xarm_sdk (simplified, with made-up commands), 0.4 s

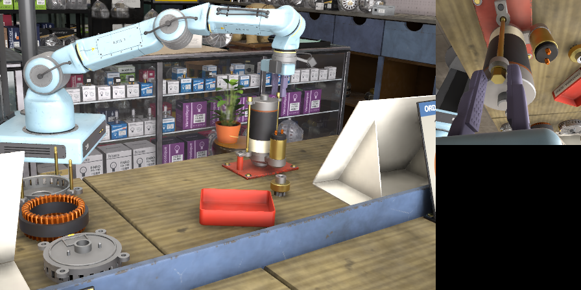R 761 -69 226, -1 -1 -100, 63 -78 0, 24. Base. Camera 615 -1600 527, -2 96 -29, 100 3 3
arm.set_servo_cartesian([760.6, -69.4, 226.1, -180.0, 0.7, 38.7])
arm.set_gripper_position(284)
base.move(0.0, 0.0, 0.0)

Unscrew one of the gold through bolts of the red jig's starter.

arm.set_servo_cartesian([753.8, -68.6, 226.9, -180.2, 0.3, 2.0])
base.move(-0.1, 0.0, 0.0)
